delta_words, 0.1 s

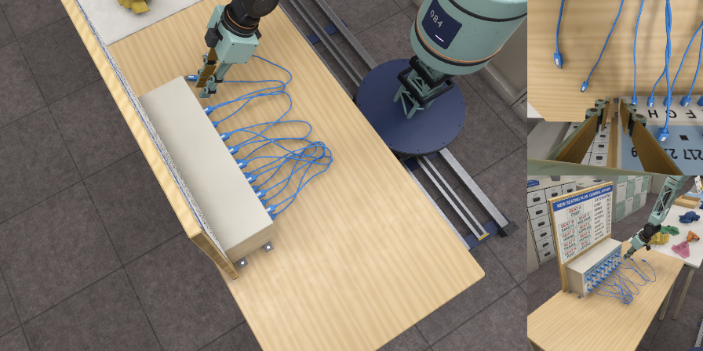R -191 997 626, -47 87 -18, 34 -1 -94, 26. Camera 1093, -2 94 33, 100 2 0

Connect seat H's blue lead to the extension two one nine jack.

R left 11 down 9 away 35 tipaway 1 cw 10
